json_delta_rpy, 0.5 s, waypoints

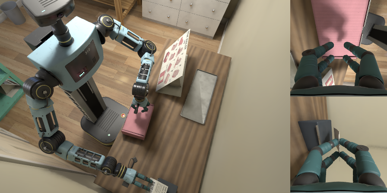R 684 -299 150, 96 15 -25, 25 4 97, 0, tips 18 -5 131, 19 8 132, -19 9 131, -19 -5 131. L 421 42 143, 0 0 -100, -97 -25 0, 22, tips 19 19 131, 19 -19 131, -19 -19 131, -19 19 131. Base. Camera 668 -311 1113, -24 40 -89, 85 53 0

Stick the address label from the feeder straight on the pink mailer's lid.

{"right": {"position": {"x": -68.1, "y": 65.9, "z": -1.7}, "rotation": {"roll": 0.0, "pitch": 0.2, "yaw": 1.5}, "thumb": {"thumb_x": 0.0, "thumb_y": 3.2, "thumb_z": -1.4}, "index": {"index_x": 0.0, "index_y": -6.7, "index_z": -2.6}, "middle": {"middle_x": 0.0, "middle_y": -3.9, "middle_z": -1.1}, "ring": {"ring_x": 0.0, "ring_y": 4.3, "ring_z": -1.8}}, "left": {"position": {"x": 6.5, "y": -0.4, "z": 9.7}, "grip": 0.20, "thumb": {"thumb_x": 0.0, "thumb_y": -0.2, "thumb_z": 0.5}, "index": {"index_x": 0.0, "index_y": 0.1, "index_z": -0.1}, "middle": {"middle_x": 0.0, "middle_y": 0.1, "middle_z": -0.1}, "ring": {"ring_x": 0.0, "ring_y": 0.8, "ring_z": 0.1}}, "base": {"forward": 0.1, "left": -0.2, "turn_left": 0.0}}
